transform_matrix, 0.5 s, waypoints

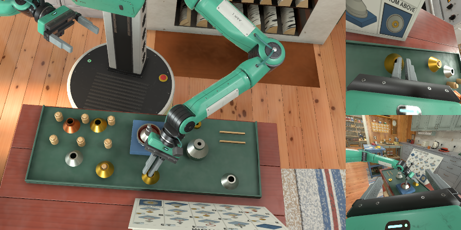R 408 39 317, 35 93 -7, 91 -32 25, 110. L 661 311 45, 65 -32 -69, -5 -92 38, 10. Base. Camera 1094 403 1233, -48 -5 -88, -22 97 7
right matrix: -0.211 0.912 0.351 0.408 0.154 -0.323 0.934 0.039 0.965 0.251 -0.072 0.317; gripper: 0.110
left matrix: 0.755 -0.054 0.653 0.661 0.211 -0.924 -0.320 0.311 0.620 0.380 -0.686 0.045; gripper: 0.010
base: 0.000 0.000 0.000

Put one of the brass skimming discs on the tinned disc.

right matrix: -0.212 0.912 0.351 0.408 0.154 -0.323 0.934 0.039 0.965 0.252 -0.071 0.317
left matrix: 0.755 -0.054 0.653 0.661 0.210 -0.924 -0.320 0.310 0.621 0.379 -0.686 0.042; gripper: 0.000
